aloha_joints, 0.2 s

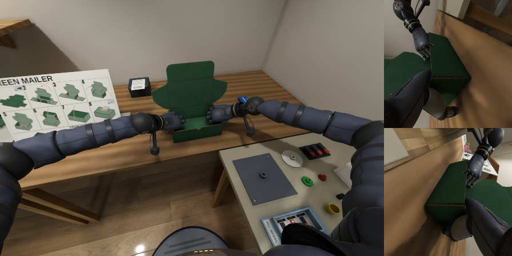R joints 72 60 -87 97 98 -28 -74, 603 -224 21, 60 0 -80, 5 100 3, 13, tips 16 32 124, 20 59 124, 4 61 124, -12 62 121, -27 62 109. L joints 76 29 -93 98 45 -37 -8, 594 -11 20, 59 3 -81, -11 99 -4, 59, tips 15 -10 125, 21 -83 126, 4 -84 126, -13 -84 123, -29 -86 110. Torso joints 581. Base. Head -11 47. Camera 127 -14 512, 67 -13 -73, -19 -98 0
[1.329, 0.513, -1.628, 1.717, 0.788, -0.642, -0.137, 0.62, 0.015, -0.010, 0.125, 0.021, -0.083, 0.126, 0.004, -0.084, 0.126, -0.013, -0.084, 0.123, -0.029, -0.086, 0.110, 1.258, 1.050, -1.524, 1.701, 1.718, -0.497, -1.288, 0.13, 0.016, 0.032, 0.124, 0.020, 0.059, 0.124, 0.004, 0.061, 0.124, -0.012, 0.062, 0.121, -0.027, 0.062, 0.109, 0.581, 0.000, 0.000, 0.000, -0.192, 0.826]

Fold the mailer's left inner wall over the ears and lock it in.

[1.421, 0.521, -1.658, 1.676, 1.070, -0.609, -0.256, 0.75, 0.015, -0.005, 0.124, 0.021, -0.093, 0.125, 0.004, -0.089, 0.125, -0.013, -0.090, 0.121, -0.028, -0.091, 0.108, 1.286, 1.029, -1.469, 1.633, 1.882, -0.660, -1.346, 0.31, 0.016, 0.021, 0.124, 0.020, 0.072, 0.125, 0.004, 0.073, 0.125, -0.013, 0.073, 0.121, -0.027, 0.073, 0.110, 0.582, 0.000, 0.000, 0.001, -0.192, 0.826]
